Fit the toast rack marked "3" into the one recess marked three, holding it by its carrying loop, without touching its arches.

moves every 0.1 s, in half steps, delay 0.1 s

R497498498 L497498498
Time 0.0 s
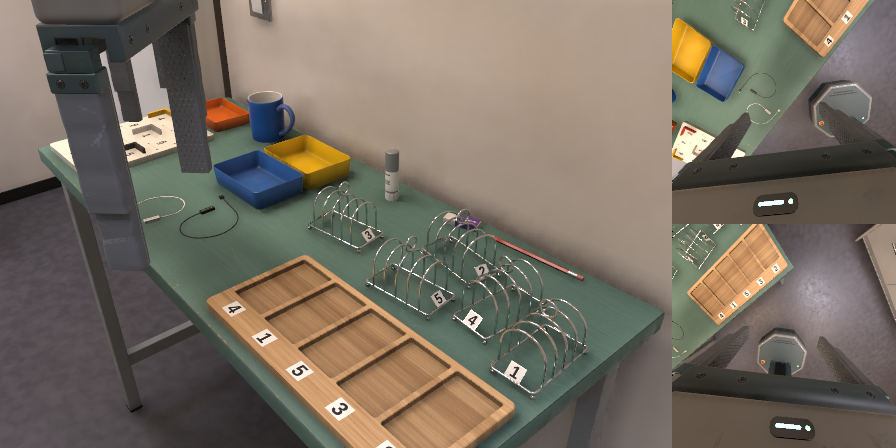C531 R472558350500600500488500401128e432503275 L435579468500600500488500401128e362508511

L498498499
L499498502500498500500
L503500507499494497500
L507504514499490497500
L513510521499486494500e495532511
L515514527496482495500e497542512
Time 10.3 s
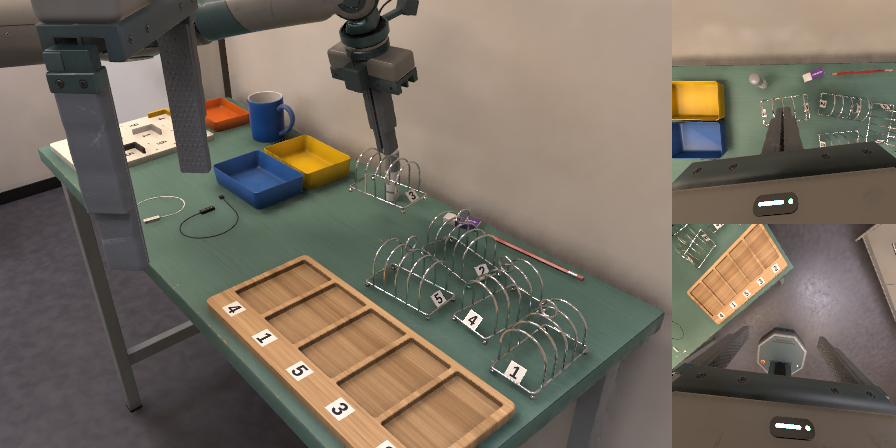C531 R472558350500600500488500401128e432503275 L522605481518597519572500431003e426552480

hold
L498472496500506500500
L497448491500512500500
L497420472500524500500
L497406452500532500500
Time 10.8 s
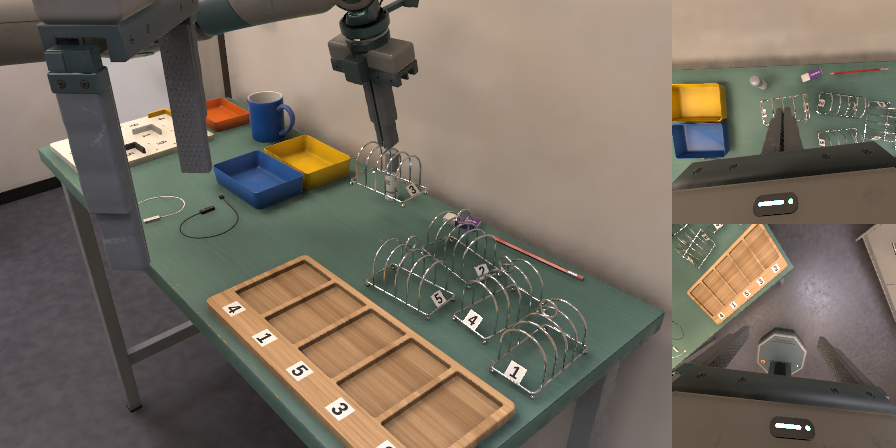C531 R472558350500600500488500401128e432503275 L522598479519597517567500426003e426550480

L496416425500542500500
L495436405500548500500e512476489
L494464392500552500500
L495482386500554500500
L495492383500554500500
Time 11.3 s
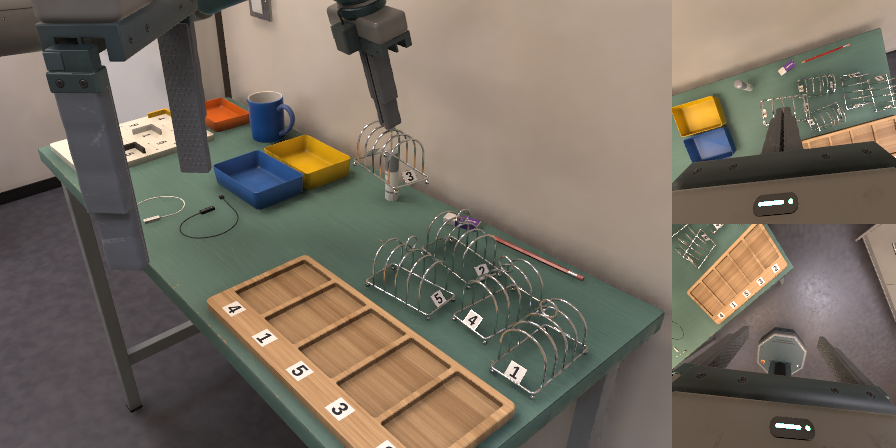C531 R472558350500600500488500401128e432503275 L522589461524597511540500408003e427546479

L493496382500554500500
L493496382500554500500
L493496382500554500500
L492496383500554500500
L493496382498554499500e525506466
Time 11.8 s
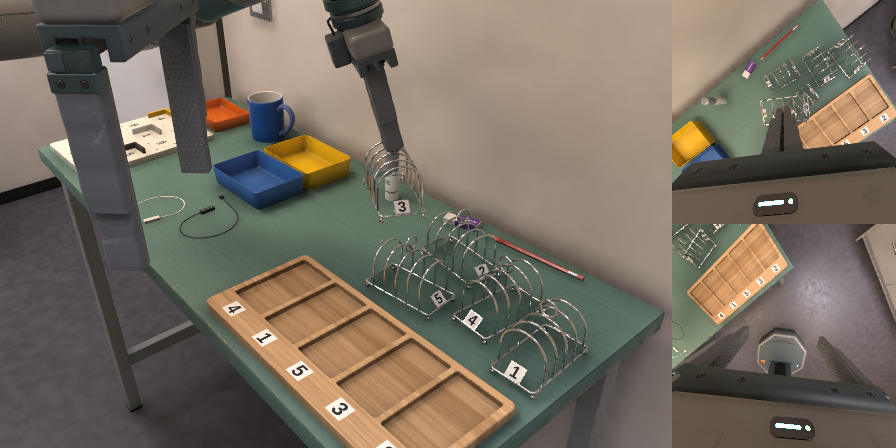C531 R472558350500600500488500401128e432503275 L521589441526597503509501400003e431548475

L492498383498554499500e526502465
L492496383498554499500
L490496382500556500500
L490496382500554500500
L490498382500554500500
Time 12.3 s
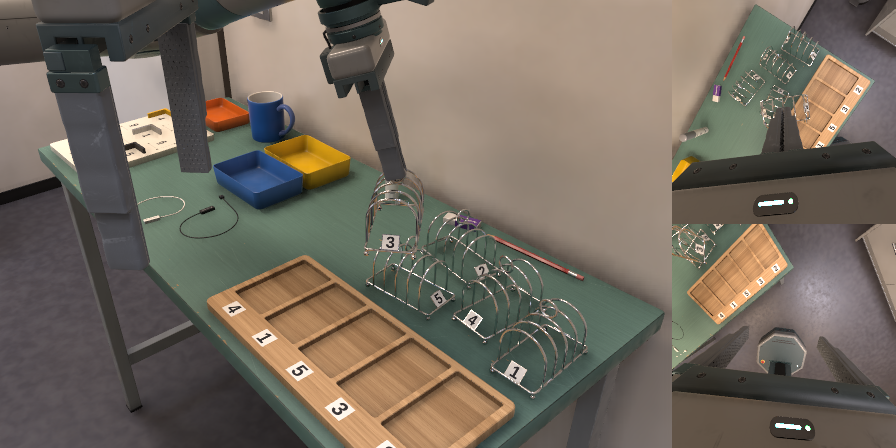C531 R472558350500600500488500401128e432503275 L520589416525597492469500405003e435548468

L490500382500554500500
L490508382500554500500
L491524385500554500500
L491554395500552500500e524526446
L490584408498550499500
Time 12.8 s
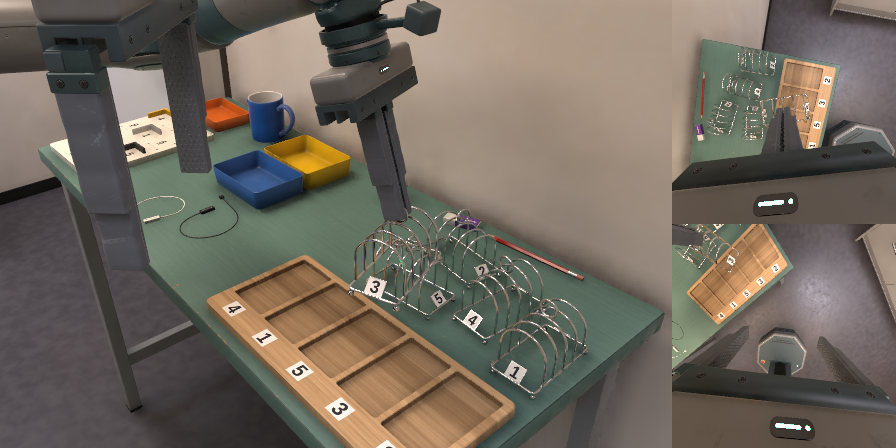C531 R472558350500600500488500401128e432503276 L519592397521597485441500420003e441550458

L491604431498544499500
L493608454498536499500
L495592475498528499500
L495568487500520500500
L495540494
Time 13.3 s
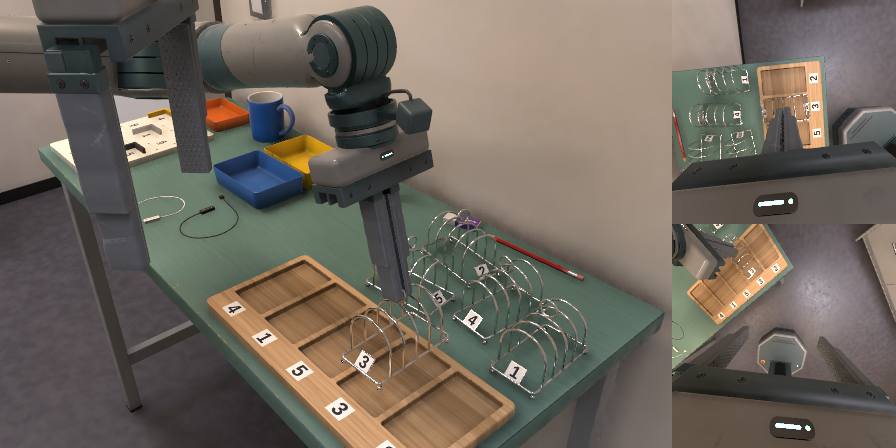C531 R472558350500600500488500401128e432503276 L518612388516596479422500437003e441560454

L496518495
hold
hold
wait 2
L497498501
L496502502
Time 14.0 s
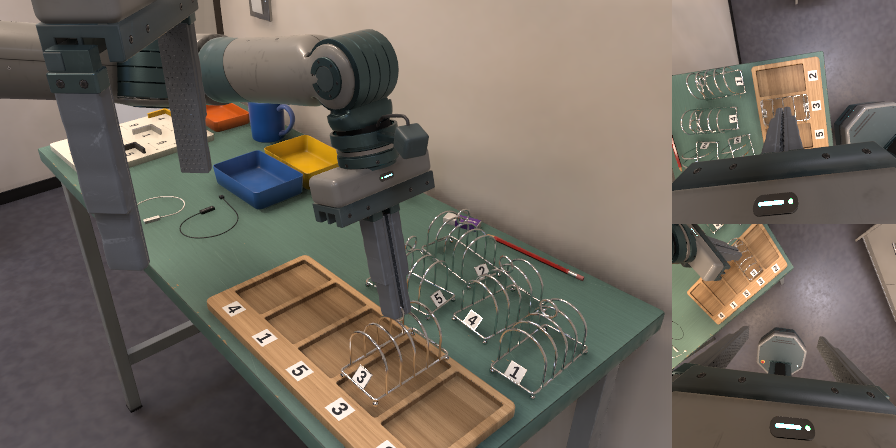C531 R472558350500600500488500401128e432503276 L518614387516597479422500438003e441561454

L496508502
L496510502
L497512501
L498512499
L498512499
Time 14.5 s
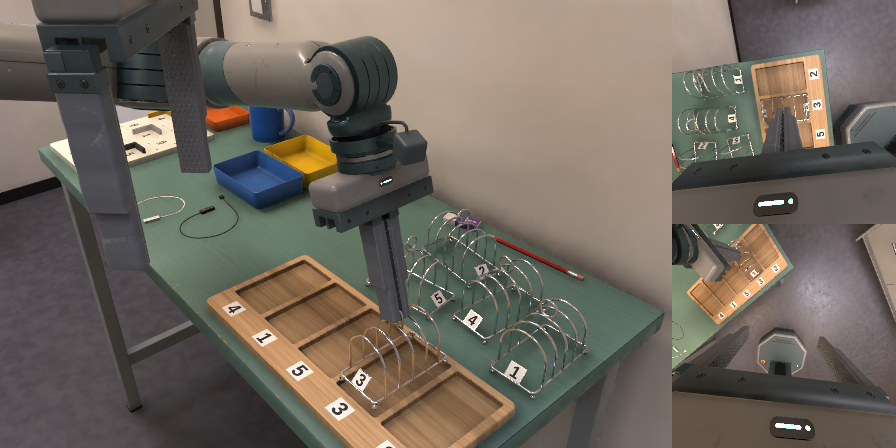C531 R472558350500600500488500401128e432503276 L518616388516597479422500438003e441562454

L498512499
L498512499
L497510498
L497508498
hold
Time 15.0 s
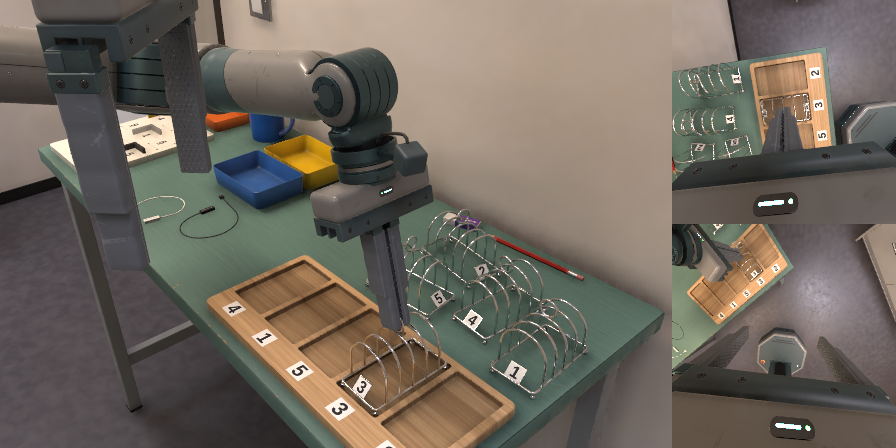C531 R472558350500600500488500401128e432503276 L518619388516597479422500438003e440564454

hold
hold
L497502498500500500535
hold
hold
hold
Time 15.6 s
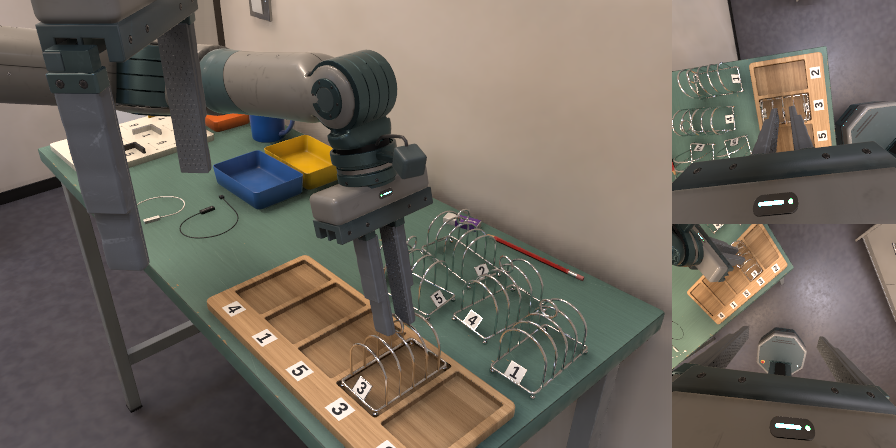C531 R472558350500600500488500401128e432503276 L518619388516597480422500438038e440564454

L497494501
L496482502
L495464504500500500540
L492436504500500500540
L491410506500500500540e508452506
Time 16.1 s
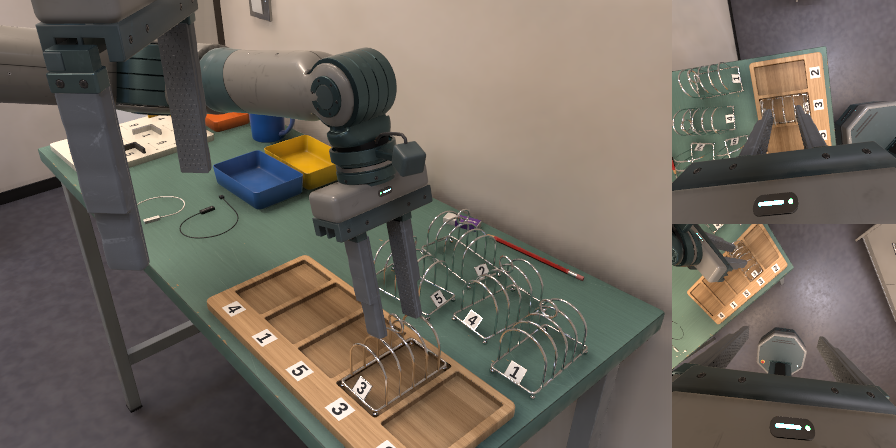C531 R472558350500600500488500401128e432503276 L518616389516597479422500438078e440562455

L491390506500500500540
L492380504500500500530
L494392501
L496410499
L497442498
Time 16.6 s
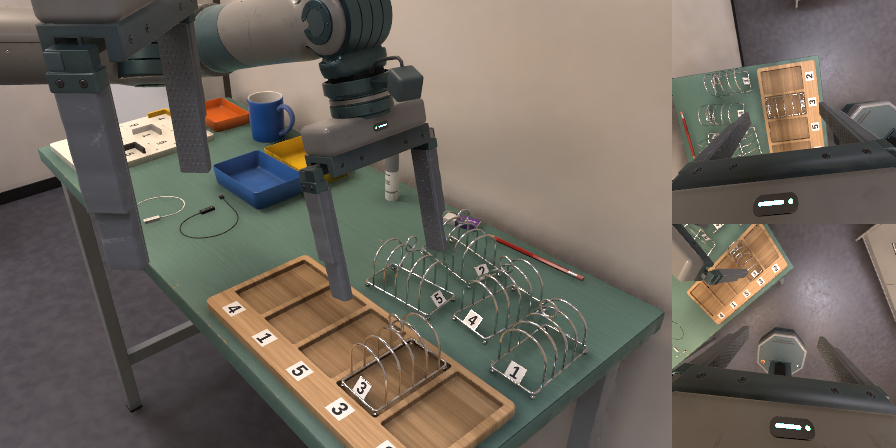C531 R472558350500600500488500401128e432503276 L517597390516596479422500438128e442552456

hold
hold
hold
hold
hold
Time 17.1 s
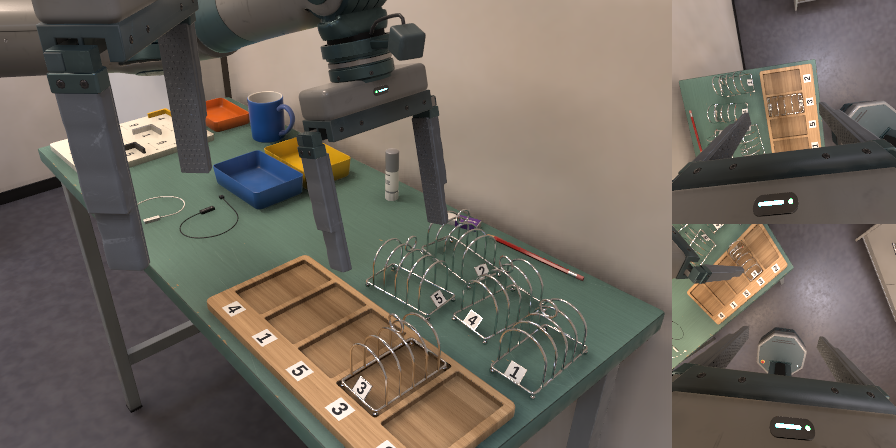C531 R472558350500600500488500401128e432503276 L517592390516597479422500438128e442550455

hold
hold
hold
hold
hold
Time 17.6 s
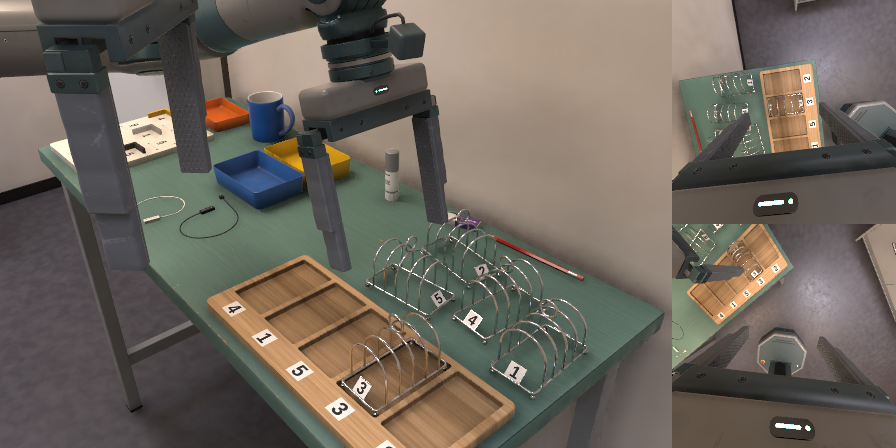C531 R472558350500600500488500401128e432503276 L517592390516597479422500438128e442550455

hold
hold
hold
hold
hold
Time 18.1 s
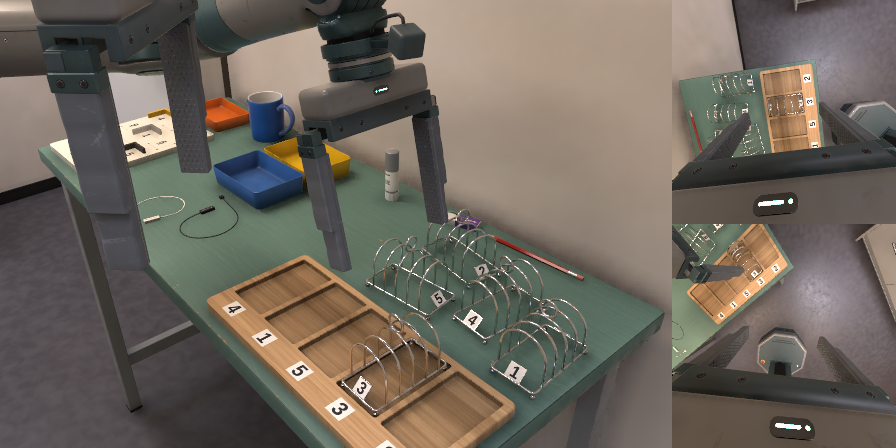C531 R472558350500600500488500401128e432503276 L517592390516597479422500438128e442550455

done
